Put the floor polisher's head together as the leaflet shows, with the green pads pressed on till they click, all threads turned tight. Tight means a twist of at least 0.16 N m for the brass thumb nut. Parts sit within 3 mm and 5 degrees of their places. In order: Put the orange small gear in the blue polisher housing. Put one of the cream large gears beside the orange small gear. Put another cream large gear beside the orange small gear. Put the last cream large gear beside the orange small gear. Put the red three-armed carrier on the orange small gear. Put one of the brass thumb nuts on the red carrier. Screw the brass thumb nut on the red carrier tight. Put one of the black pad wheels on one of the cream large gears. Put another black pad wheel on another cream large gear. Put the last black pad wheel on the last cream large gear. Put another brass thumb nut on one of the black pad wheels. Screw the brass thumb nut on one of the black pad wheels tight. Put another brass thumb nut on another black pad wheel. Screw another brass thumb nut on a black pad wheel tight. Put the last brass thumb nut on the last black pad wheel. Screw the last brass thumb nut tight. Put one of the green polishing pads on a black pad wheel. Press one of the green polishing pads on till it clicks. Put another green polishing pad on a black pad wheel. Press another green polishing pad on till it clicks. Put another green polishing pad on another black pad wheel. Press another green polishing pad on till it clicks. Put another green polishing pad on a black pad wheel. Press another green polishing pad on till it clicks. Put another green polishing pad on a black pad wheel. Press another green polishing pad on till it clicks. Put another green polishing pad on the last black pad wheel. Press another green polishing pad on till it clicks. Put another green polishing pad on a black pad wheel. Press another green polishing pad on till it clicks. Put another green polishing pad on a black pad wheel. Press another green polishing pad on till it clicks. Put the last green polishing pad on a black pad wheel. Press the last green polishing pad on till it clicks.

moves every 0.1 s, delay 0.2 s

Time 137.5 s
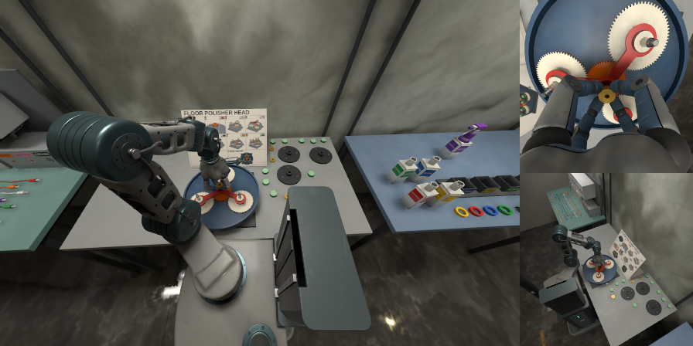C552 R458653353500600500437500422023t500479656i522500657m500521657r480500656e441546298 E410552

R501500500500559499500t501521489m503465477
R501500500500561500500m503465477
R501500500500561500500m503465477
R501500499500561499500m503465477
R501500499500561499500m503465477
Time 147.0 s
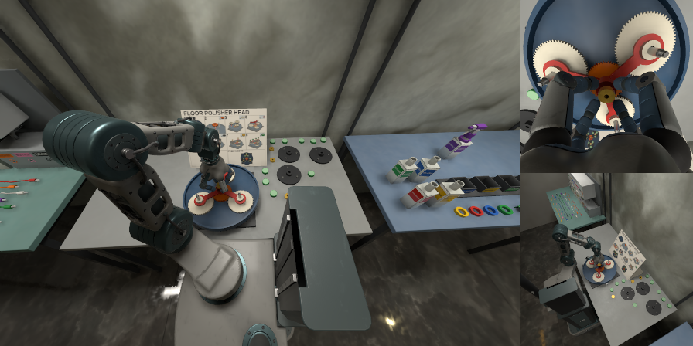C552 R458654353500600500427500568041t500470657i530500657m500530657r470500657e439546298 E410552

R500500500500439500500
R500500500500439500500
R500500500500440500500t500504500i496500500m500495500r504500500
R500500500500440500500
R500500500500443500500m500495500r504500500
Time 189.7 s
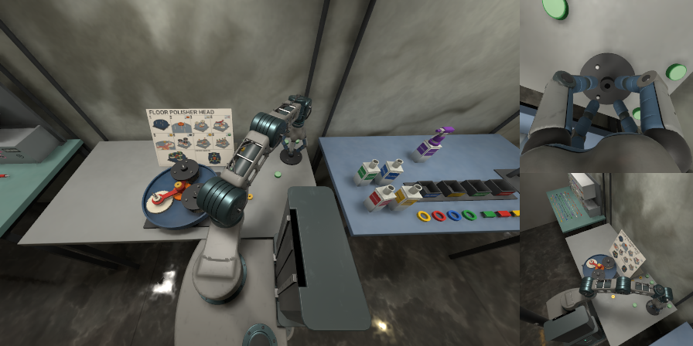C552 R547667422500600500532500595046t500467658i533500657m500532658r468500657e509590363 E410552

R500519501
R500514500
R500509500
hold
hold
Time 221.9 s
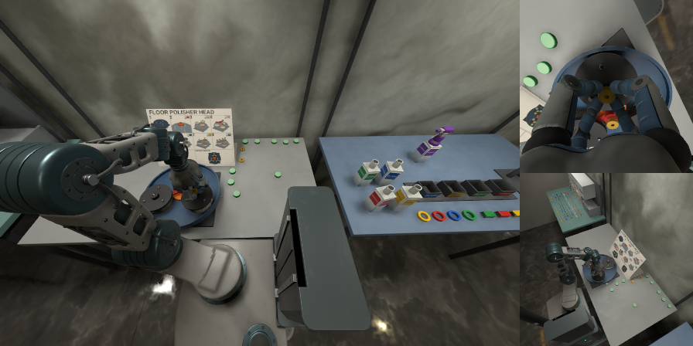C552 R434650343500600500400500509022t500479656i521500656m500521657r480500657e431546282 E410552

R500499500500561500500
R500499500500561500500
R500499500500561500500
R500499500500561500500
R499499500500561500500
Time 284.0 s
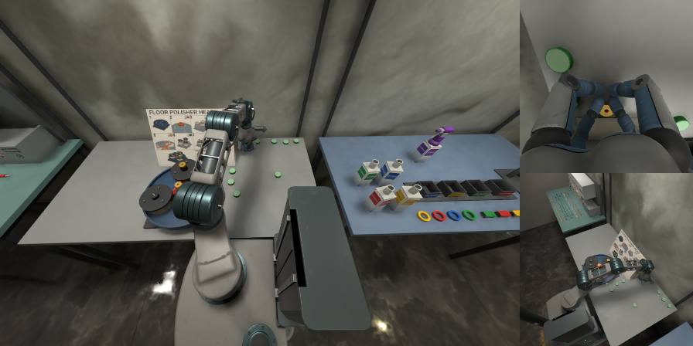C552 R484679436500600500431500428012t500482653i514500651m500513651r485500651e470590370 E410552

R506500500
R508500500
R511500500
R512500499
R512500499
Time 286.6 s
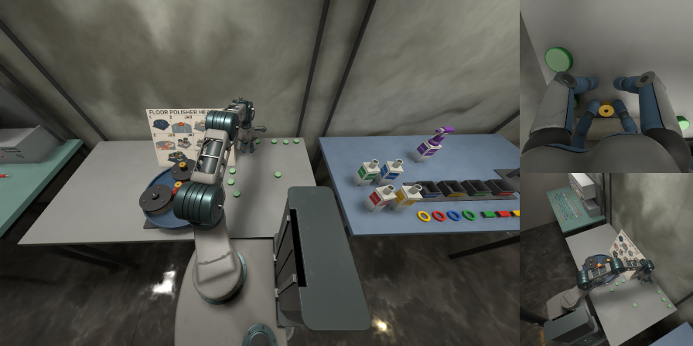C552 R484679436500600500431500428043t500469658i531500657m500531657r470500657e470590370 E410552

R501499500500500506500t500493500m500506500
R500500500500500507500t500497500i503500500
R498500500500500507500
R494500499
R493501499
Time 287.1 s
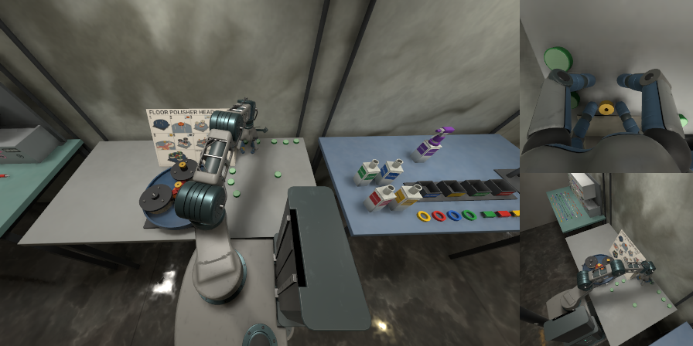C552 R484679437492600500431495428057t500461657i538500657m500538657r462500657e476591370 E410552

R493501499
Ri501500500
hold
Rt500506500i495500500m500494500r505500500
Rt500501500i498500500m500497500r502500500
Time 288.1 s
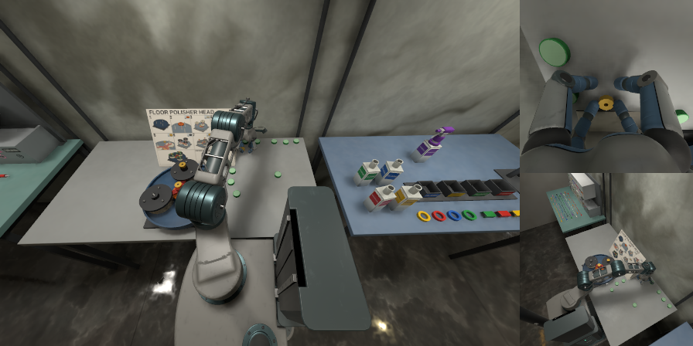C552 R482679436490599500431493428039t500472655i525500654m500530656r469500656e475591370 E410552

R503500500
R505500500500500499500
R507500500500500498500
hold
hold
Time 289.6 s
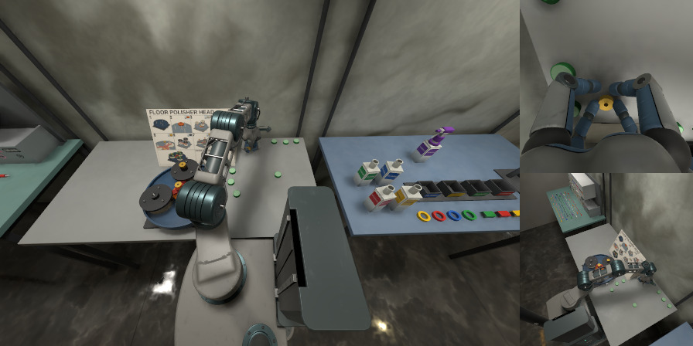C552 R490679436499600500431500428036t500475654i520500652m500529656r469500656e475591370 E410552

Rm500509501r493500501
Ri509500502m500508501r493500501
Rm500504501r497500501
Rt500499500m500501500
R499500500
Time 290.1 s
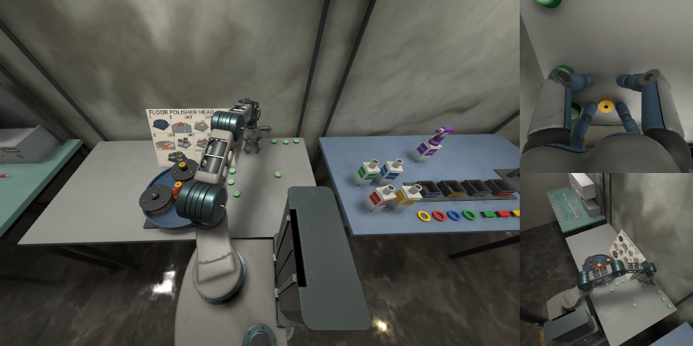C552 R491679436500600500431500428058t500462657i538500657m500539658r461500658e475591370 E410552

R495500500
R491500500i499500500m500499500r502500500
R488500500t500504499i494500499m500495499r507500498
R488499499t500504500i495500500m500496500r505500500
R490499499t500504500i496500500m500496500r505500500
R493500500t500499500i500500501m500501500r499500500
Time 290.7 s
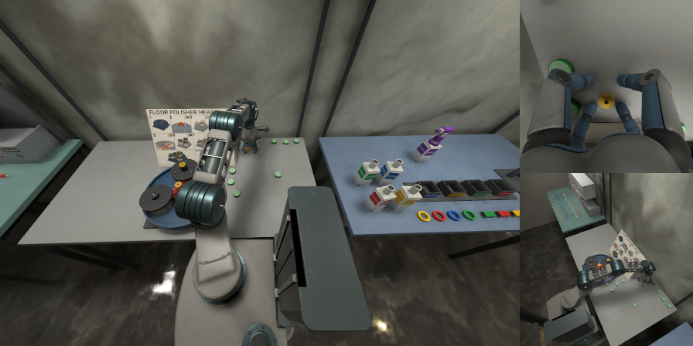C552 R487679436500600500431500428054t500463657i535500657m500537657r464500657e472590370 E410552

Rt500503499i494500498m500495498r506500498
Rt500502500i499500500m500498500r501500500
Rt500503499i495500498m500495499r506500498
Rt500506499i491500497m500491498r509500497
Rt500498501i501500501m500502501r498500501
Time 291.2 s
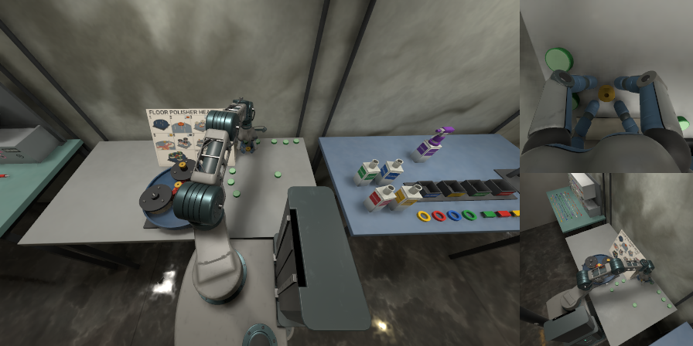C552 R484679436500600500431500428046t500467657i531500657m500532656r469500657e471590370 E410552

Rt500501500i498500500m500498500r502500500
Rt500498501i506500502m500505502r494500502
hold
R501499500t500503501i498500501m500498501r502500501
Ri497500501r503500501
Rt500504500i496500500m500496500
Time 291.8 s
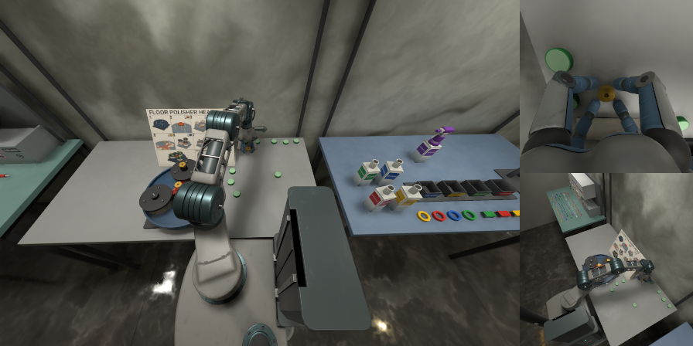C552 R484679436500600500431500428045t500468657i531500657m500532657r469500657e471590370 E410552

Rt500505500i495500500m500495500r504500500
Rt500505500i495500500m500495500r505500500
Rt500505500i495500500m500495500r505500500
Rt500505500i495500500m500495500r505500500
Rt500505500i499500500m500495500r502500500
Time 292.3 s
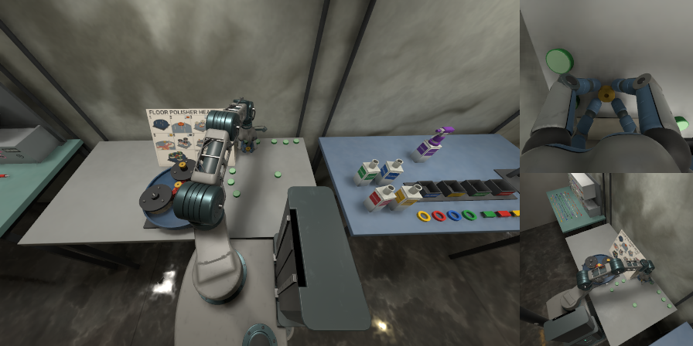C552 R485679436500600500431500428031t500475658i524500657m500525657r475500657e471590370 E410552

Rt500504498i494500497m500494497r506500497
Rt500513493i479500490m500481490r520500490
Rt500521487i467500480m500469480r532500480
Rt500523486i465500477m500465477r535500477
hold
Rt500521488
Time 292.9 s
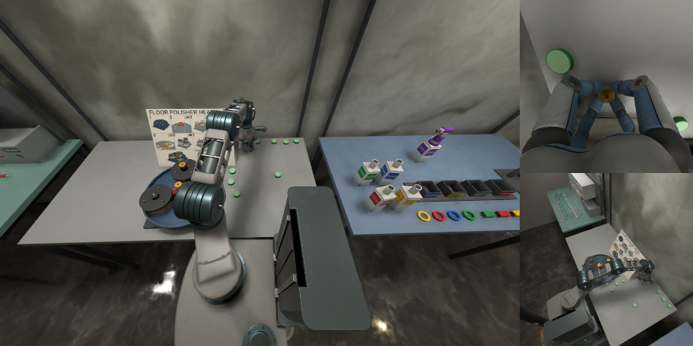C552 R485679436500600500431500428023t500480656i521500657m500522657r478500657e471590370 E410552

hold
hold
R501490498
R502480495500498500500
R505471486500495500500
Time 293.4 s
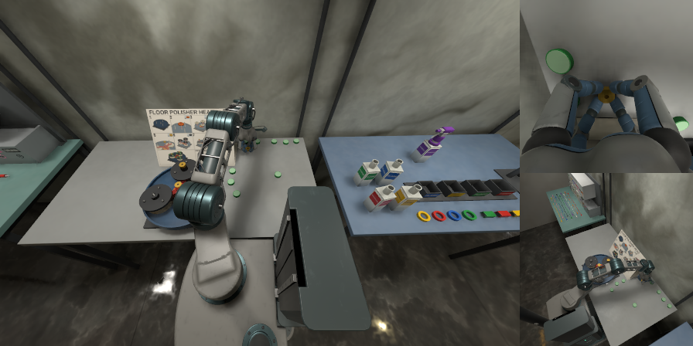C552 R485678436500600500431500428023t500480656i520500657m500522657r478500657e471589369 E410552

R508467474500493500500
R510467463500492500500
R510470457499492500500
R502474455499492500500
R492478455499491500500
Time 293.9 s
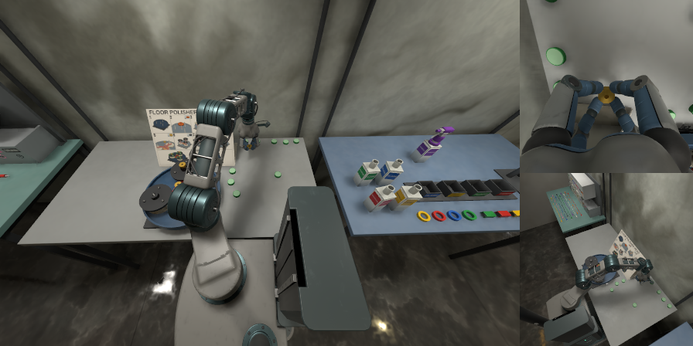C552 R489662421500600501440501420023t500480656i520500657m500522657r478500657e469571357 E410552

R479482456499491500500
R469486459499491500500
R462488462499491500500
R459490464499491500500
R457491466499491500500
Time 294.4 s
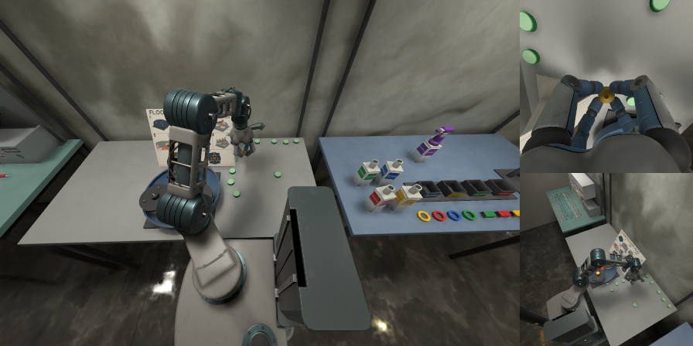C552 R477653399500600501454501411023t500480656i520500657m500522657r478500657e458556337 E410552

R456492467499491500500
R456492468499491500500
R456492469499491500500
R455492469499491500500
R455493469499491500500t500520489i467501478m499465476r535501477
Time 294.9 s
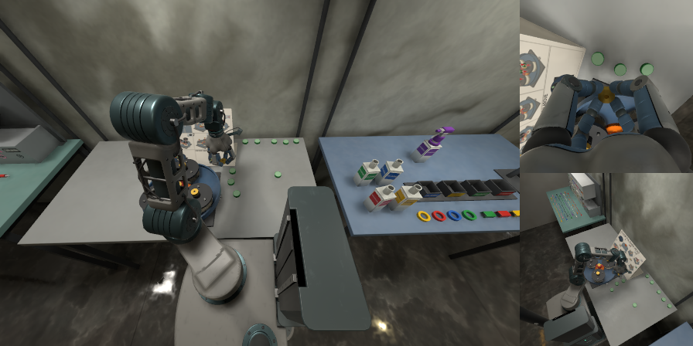C552 R454649382500600501469501405023t500480656i520500657m500522657r478500657e444549319 E410552

R455494470499491500500
R455494471500491500500e481497470
R455494471500491500500e482498470
R454494470499491500500
R455494470499492500500i467501478m499465476r535501477
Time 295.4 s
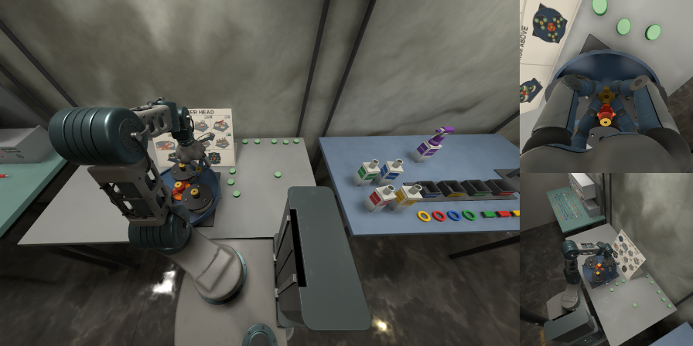C552 R430645366500600501485501401023t500480656i520500657m500522657r478500657e434547302 E410552

R455494471499492501500i467501478m499465476r535501477
R454495470500491501500i467501478m499465476r535501477
R455496471500491500500i467501478m499465476r535501477
R457497473500492500500i467501478m499465476r535501477
R461499476500492500500i467501478m499465476r535501477
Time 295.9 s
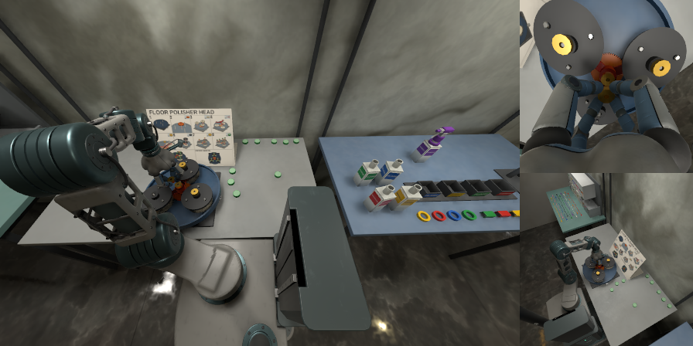C552 R405643350500600500501500400023t500480656i520500657m500522657r478500657e428546290 E410552

R471502482499494501500i467501478m499465476r535501477
R481503488499496501500i467502478m499465476r535502477
R491502495i467502478m499465476r535502477
Ri467502478m499465476r535502477
R500500500i467502478m499465476r535502477
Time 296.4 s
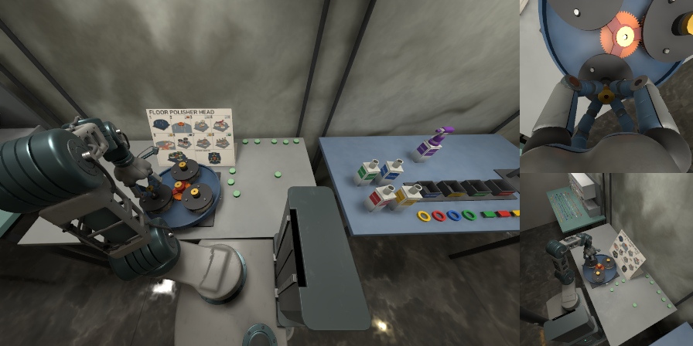C552 R391643342500600500511500401023t500480656i520500657m500522657r478500657e425547287 E410552

Ri467502478m499465476r535502477
Ri467502478m499465476r535502477
Rt500520490i467502478m499465476r535502477
Ri467502478m499465476r535502477
Ri467502478m499465476r535502477
Ri467502478m499465476r535502477
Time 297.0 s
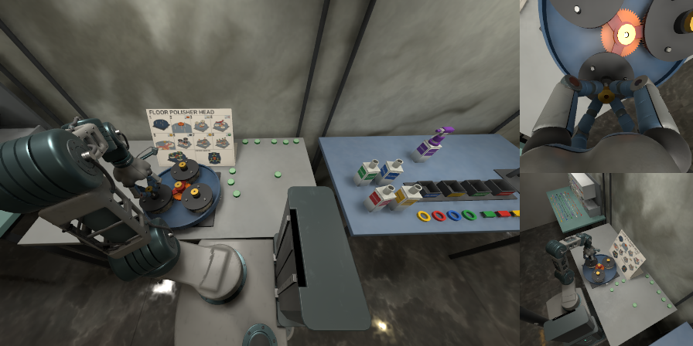C552 R391643342500600500511500401023t500479656i520500657m500521657r478500657e425547287 E410552

Rt500521489i467502478m499466477r535502477
R500500500i467502478m499466477r535502477
R499504499i467502478m499466477r535502477
R499508499i467502478m499465477r535502477
R500510499i467502478m499465477r535502477
R501510499i467502478m499465477r535502477
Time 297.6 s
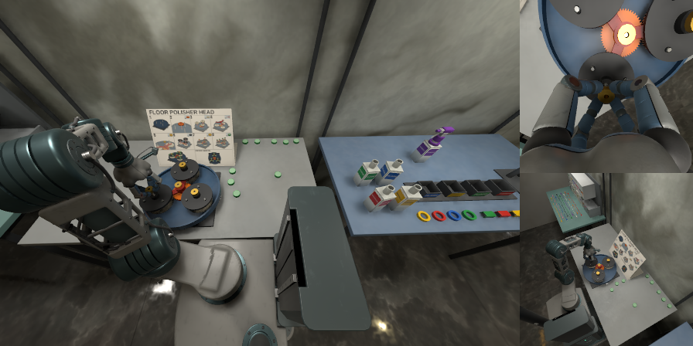C552 R391644342500600500511500401023t500479657i520500657m500521656r478500657e424547287 E410552

R500508500i467502478m499466477r535502477
R500506500i467502478m498466477r535502477
R500504500i467502478m498466477r535502477
R500501499i467502478m498466477r535502477
Ri467502478m498466477r535502477
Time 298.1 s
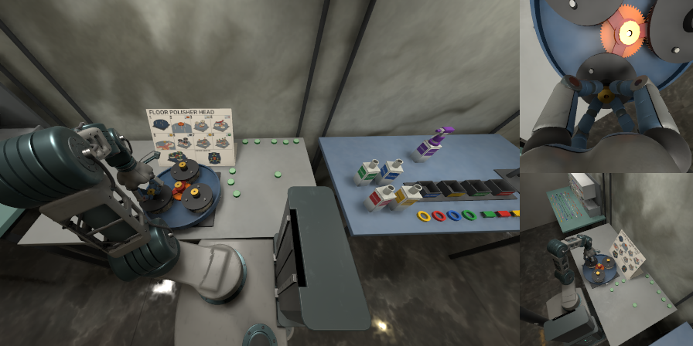C552 R391649342500600500511500401023t500479657i520500657m500521656r478500657e424547289 E410552

Ri467502478m498466477r535502477
R500501499500504500500i467502478m498466477r535502477
R500501499500525500500i467502478m498466477r535502477
R500501499500547500500i467502478m498466477r535502477
R500501499500559499500i467502478m498466477r535502477
R499501500500562499500i467502478m498466477r535502477
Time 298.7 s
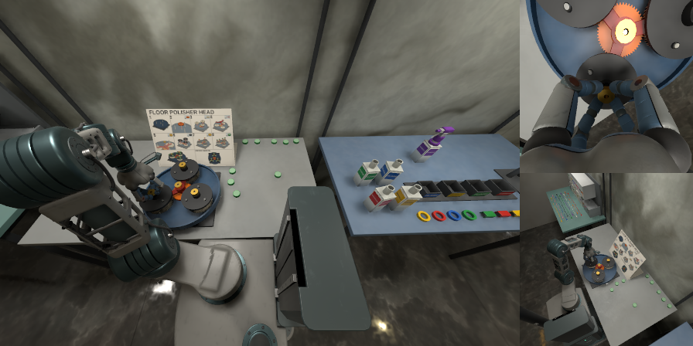C552 R391649342499600500487500401023t500479657i520500657m500521656r478500657e423547288 E410552

R499501500500562500500i467502478m498466477r535502477
R499501500500561500500i467502478m498466477r535502477
R499501500500561500500i467502478m498466477r535502477
R500501501500562500500i467502478m498466477r535502477
R500501501500562500500i467502478m498466477r535502477
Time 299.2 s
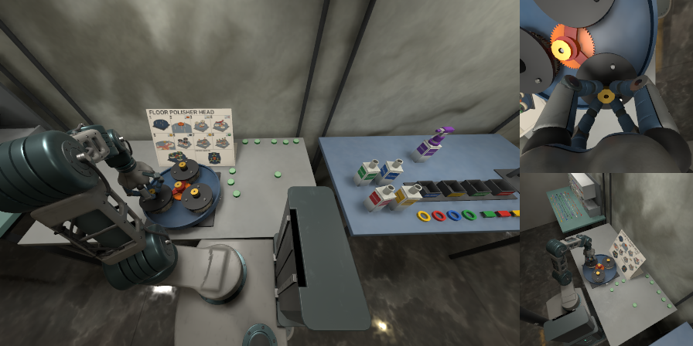C552 R391649342500600500405500468023t500479657i521500657m500521656r478500657e421548287 E410552

R500501501500562500500i467502478m498466477r535502477
R500501501500561500500i467502478m498466477r535502477
R500501501500561500500i467502478m498466477r535502477
R500501501500562500500i467502478m498466477r535502477
R501501501500562500500i467502478m498466477r535502477
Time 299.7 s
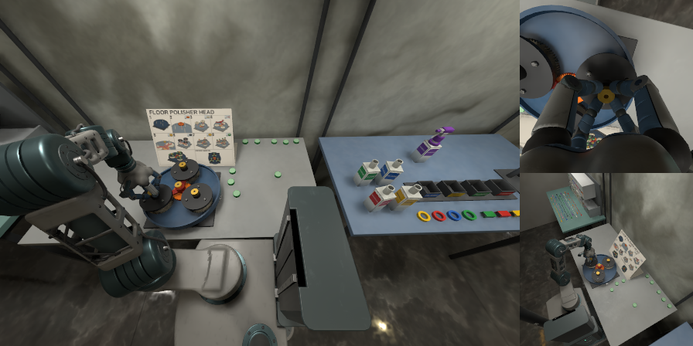C552 R391649342500600500430500571023t500479657i521500657m500521656r479500657e420549286 E410552

R501501501500562500500i467502478m498466477r535502477
R501501501500562500500i466502478m498466477r535502477
R501501501500562500500i467502478m498466477r535502477
R501501500500561500500i467502478m498466477r535502477
R501501500500561500500i467502478m498466477r535502477
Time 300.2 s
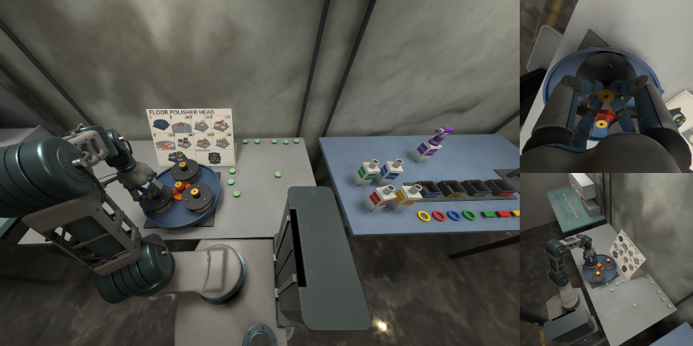C552 R391649342500600500534500594023t500479657i521500657m500521656r479500657e420549286 E410552

R501501500500562500500i467502478m498466477r535502477
R501501500500562500500i467502478m498466477r535501477
R501501500500562500500t500516492i474501485m498473484r528501484
R501501499500562500500t500505498i491500496m499490496r510500496
R501501499500553499500t500499500i501500500m500501500r499500500
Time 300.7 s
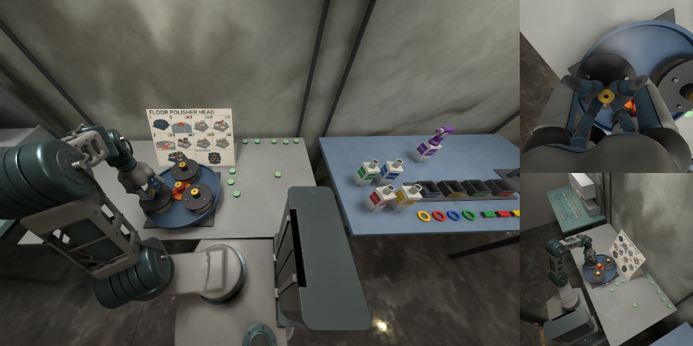C552 R391649342500600500599500510023t500479657i521500657m500521656r478500657e420550285 E410552

R501501500500512499500t500497500i503500500m500503500r497500500
R501502500500467500500t500496500i504500500m500505500r495500500
R500501500500444500500t500494500i507500500m500507500r493500500e499502499
R499500500500439500500t500494500r495500500
R500500500500439500500t500497500
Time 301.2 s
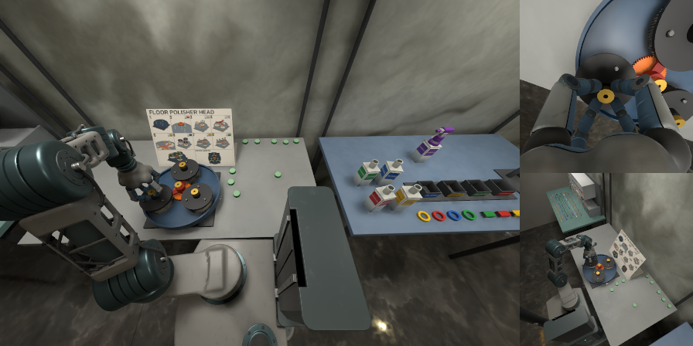C552 R391649342500600500599500490032t500474657i525500657m500525657r474500657e419550285 E410552

R500500501500439500500
R500500500500439500500
R500500499500439501500
R500500500500439500500
R500500501500439500500
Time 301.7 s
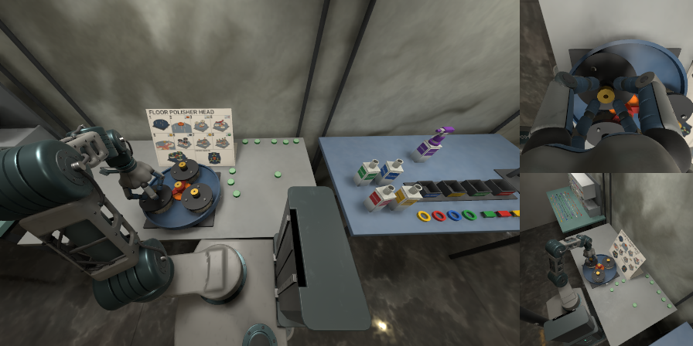C552 R391649342500600500552500585041t500470657i530500657m500530657r470500657e420549285 E410552

R500500500499439500500
R500500500499440500500
R500499500500440500500
R500500500500439500500
R500500500500439500500
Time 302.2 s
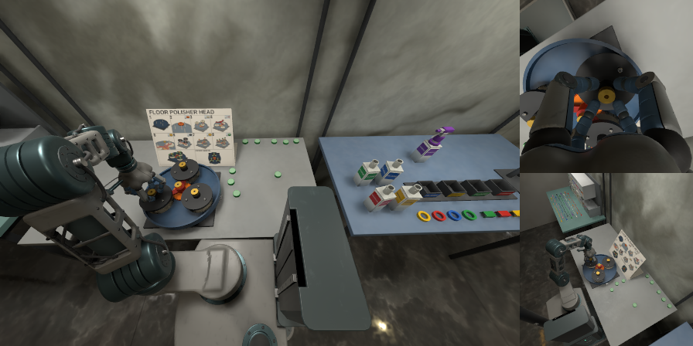C552 R391649342500600500446500584041t500470657i530500657m500530657r470500657e420549286 E410552

R500500500500439500500
R500500500500439500500e500500499
R500500500500439500500
R500500500500439500500
R500500500500439500500
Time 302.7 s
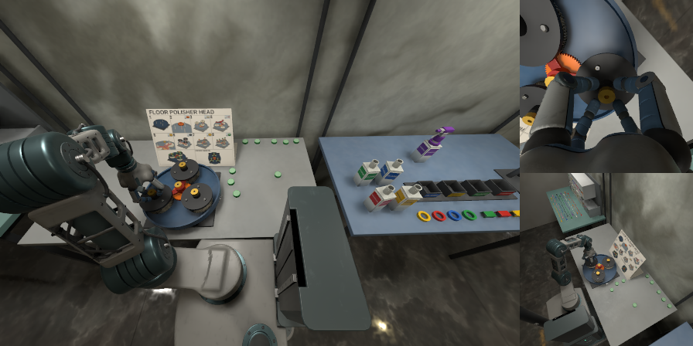C552 R391649342500600500401500488041t500470657i530500657m500530657r470500657e421548287 E410552

R500500500500440500500
R500500500500440500500t500504500i496500500m500496500r504500500
R500500500500439500500
R500500500500443501500t500504500i496500500r504500500
R500500499500464501500t500504500i496500500m500496500r504500500
